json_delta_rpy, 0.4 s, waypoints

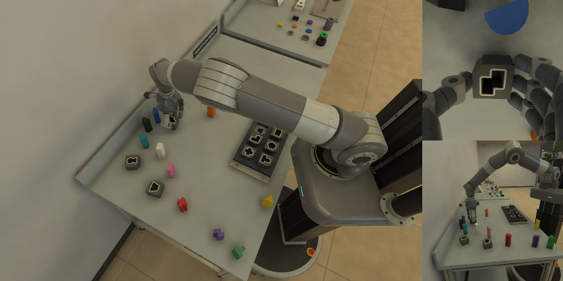R 603 -328 56, 0 0 -100, -27 -96 0, 49, tips 0 -37 175, 30 35 178, 0 35 178, -30 34 178. Base. Camera 461 321 927, -4 -52 -85, -100 1 3

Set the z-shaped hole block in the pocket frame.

{"arm": {"position": {"x": -63.2, "y": -13.9, "z": 74.8}, "rotation": {"roll": -0.2, "pitch": -0.2, "yaw": 9.9}, "grip": 0.22, "thumb": {"thumb_x": 0.0, "thumb_y": 17.2, "thumb_z": -4.4}, "index": {"index_x": 0.0, "index_y": -8.6, "index_z": -1.6}, "middle": {"middle_x": 0.0, "middle_y": -9.8, "middle_z": -1.8}, "ring": {"ring_x": 0.0, "ring_y": -8.4, "ring_z": -1.6}}}
